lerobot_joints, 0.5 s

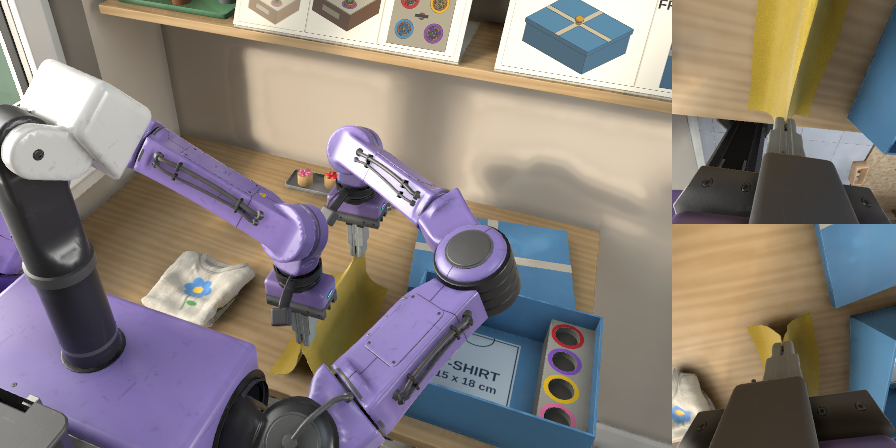R joints 117 32 68 89 -36 -105 86, 535 -144 98, 0 -7 -100, -2 -100 7, 2. L joints 137 -6 71 99 -22 -74 106, 311 -138 99, 0 -6 -100, -2 -100 6, 2. Torso joints 566. Base. Camera -247 -410 841, 71 28 -64, 38 -93 1
{"right_j1.pos": 117.0, "right_j2.pos": 31.7, "right_j3.pos": 68.1, "right_j4.pos": 89.0, "right_j5.pos": -36.0, "right_j6.pos": -105.4, "right_j7.pos": 86.3, "right_grip.pos": 2, "left_j1.pos": 136.8, "left_j2.pos": -6.2, "left_j3.pos": 71.2, "left_j4.pos": 99.1, "left_j5.pos": -22.2, "left_j6.pos": -73.6, "left_j7.pos": 105.6, "left_grip.pos": 2, "t1.pos": 566.3, "forward.pos": 0.0, "left.pos": 0.0, "turn_left.pos": 0.0}

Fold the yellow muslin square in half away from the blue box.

{"right_j1.pos": 122.3, "right_j2.pos": 27.7, "right_j3.pos": 65.6, "right_j4.pos": 86.0, "right_j5.pos": -30.1, "right_j6.pos": -112.5, "right_j7.pos": 88.8, "right_grip.pos": 3, "left_j1.pos": 138.3, "left_j2.pos": -1.7, "left_j3.pos": 73.6, "left_j4.pos": 100.4, "left_j5.pos": -21.1, "left_j6.pos": -72.3, "left_j7.pos": 104.1, "left_grip.pos": 3, "t1.pos": 566.3, "forward.pos": 0.0, "left.pos": 0.0, "turn_left.pos": 0.0}
